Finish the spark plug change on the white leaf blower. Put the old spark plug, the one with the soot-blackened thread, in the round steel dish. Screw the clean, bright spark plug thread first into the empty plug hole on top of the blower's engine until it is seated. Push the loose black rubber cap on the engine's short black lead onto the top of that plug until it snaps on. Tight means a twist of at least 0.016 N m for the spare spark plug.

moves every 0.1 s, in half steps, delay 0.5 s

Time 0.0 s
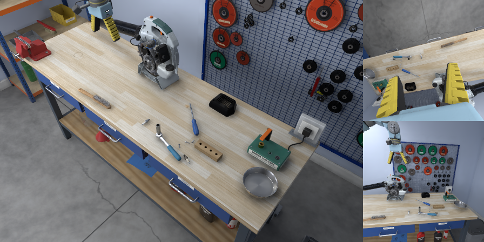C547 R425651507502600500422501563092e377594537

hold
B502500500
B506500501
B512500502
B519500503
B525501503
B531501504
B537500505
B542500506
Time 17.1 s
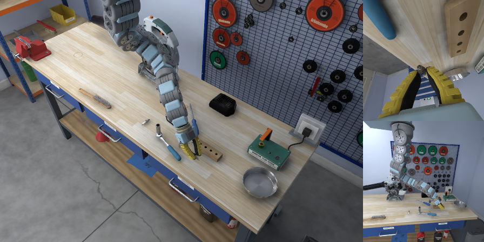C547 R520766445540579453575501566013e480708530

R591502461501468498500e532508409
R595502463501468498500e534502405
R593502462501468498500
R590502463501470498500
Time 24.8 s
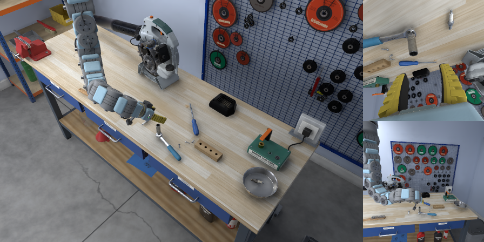C547 R465753498554571545437499577071e392717514

hold
hold
hold
hold
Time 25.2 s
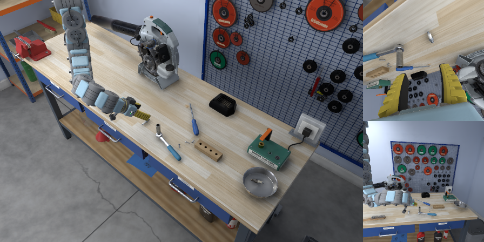C547 R450753502557571542441499581071e381717521

R488534513500488500500e475504487
R477568525500476500500e455504472
R471570522500476500500e459500471
R476556517498480498500e471496476
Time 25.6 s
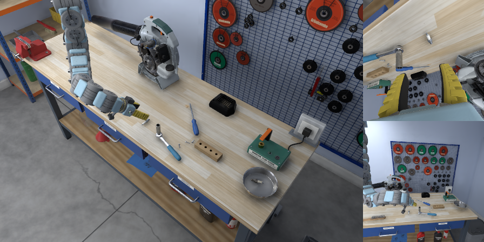C547 R450753502557571542441499581071e381717520

R484540512498486498500e484496484
R489526509498492502500e493498491
R496512503498496502500e497498496
hold
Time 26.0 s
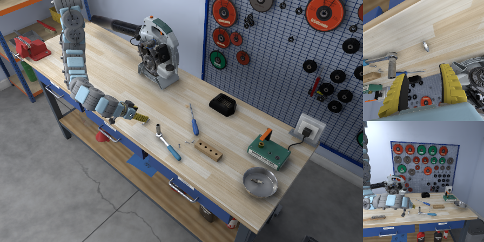C547 R446764507551570550431499572071e375718516

hold
hold
hold
R505512505500500500460
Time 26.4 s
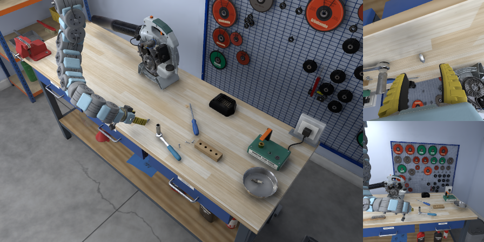C547 R444770509547571553425500566071e372717513

R513524512500500500460
R516528518500498500460
R514528516500498500465
R514528514
R512528514
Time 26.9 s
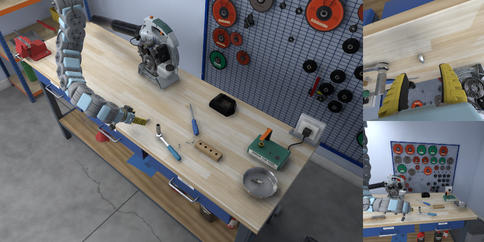C547 R444771509547571553425500566070e373717514

R509530511
R507530509
R505520505
R502508502
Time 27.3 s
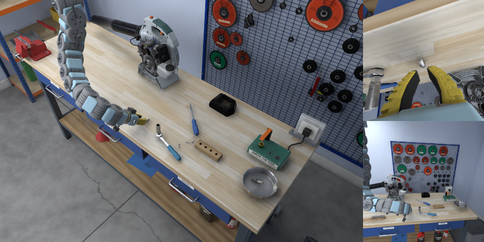C547 R448778512546570554424500565023e376720515

hold
R500500502500500500477
hold
hold
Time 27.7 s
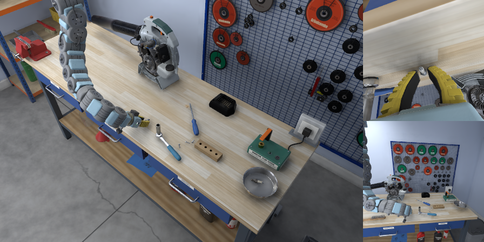C547 R449784514547570554425500566023e379722517

hold
hold
hold
R502498500
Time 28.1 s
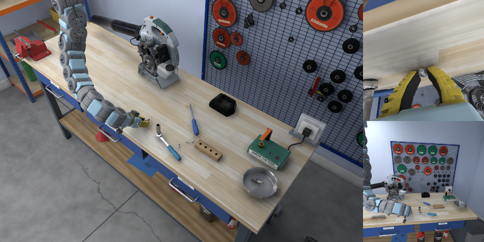C547 R449784515547570554425500566009e379722517

R502476502
R500454502
R498446500
R500446498
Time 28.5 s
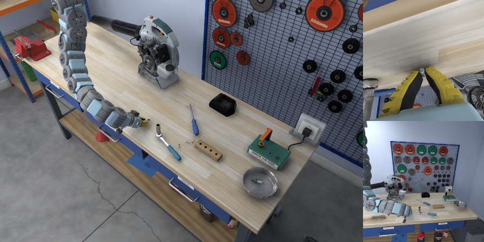C547 R449784514547570554425500566006e378722517

R500450498e491484491
R500458500e488482484
R500472498e490484485
R500484500e491488489
